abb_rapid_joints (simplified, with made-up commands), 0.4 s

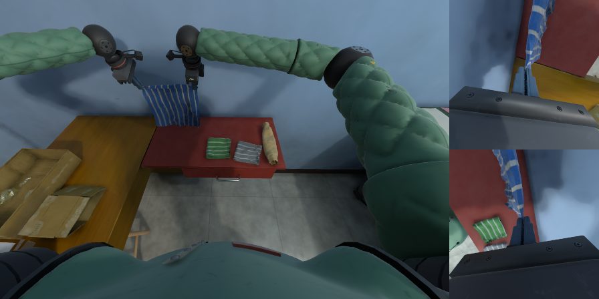R joints 90 18 -86 98 71 -85 -10, 797 142 1066, 34 10 -94, 94 -1 34, 2. L joints 107 65 -106 108 87 -68 -48, 799 395 1066, 34 -11 -94, -94 1 -34, 2. Torso joints 682. Base. Head 0 52. Camera 140 5 1434, 61 0 -79, 0 -100 0
T_ROB_R: MoveAbsJ [89.6,17.5,-85.6,98.2,71.1,-84.7,-9.6], v10, fine, tool0;
T_ROB_R: g_MoveTo 2.5;
T_ROB_L: MoveAbsJ [106.5,65.2,-106.4,108.3,86.6,-67.6,-47.6], v10, fine, tool0;
T_ROB_L: g_MoveTo 2.4;
Set_torso [682.1];
Set_base [0.0,0.0,0.0];
Set_head [-0.1,51.6];

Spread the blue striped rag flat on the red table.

T_ROB_R: MoveAbsJ [89.4,17.8,-85.4,98.5,70.9,-84.1,-9.7], v10, fine, tool0;
T_ROB_R: g_MoveTo 0.6;
T_ROB_L: MoveAbsJ [105.2,66.4,-105.1,107.6,90.3,-64.8,-51.3], v20, fine, tool0;
T_ROB_L: g_MoveTo 0.0;
Set_head [0.1,51.5];
